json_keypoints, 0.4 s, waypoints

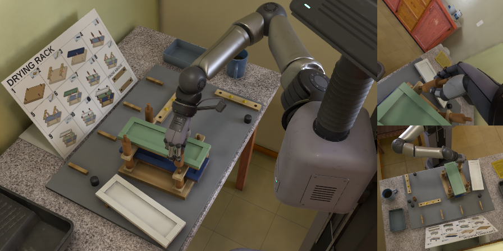R 364 -98 189, 1 2 -100, 29 96 2, 17, tips 13 24 104, 20 54 106, 5 54 105, -8 36 47. Base. Camera 256 550 1055, 9 -65 -75, -99 -14 1
{"arm": {"points": [363.3, -100.2, 309.4, 358.8, -115.7, 189.0, 369.7, -79.9, 189.8], "thumb": [13.1, 23.8, 104.3], "index": [19.8, 53.6, 105.8], "middle": [4.9, 54.0, 105.0], "ring": [-8.3, 35.8, 47.2]}, "base": [0.0, 0.0, 0.000]}

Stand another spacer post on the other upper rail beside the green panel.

{"arm": {"points": [361.8, -95.5, 295.9, 359.4, -102.7, 175.6, 365.6, -81.0, 176.3], "thumb": [15.7, 47.1, 95.4], "index": [17.8, 40.3, 101.4], "middle": [4.6, 43.0, 100.1], "ring": [-8.3, 35.0, 47.9]}}
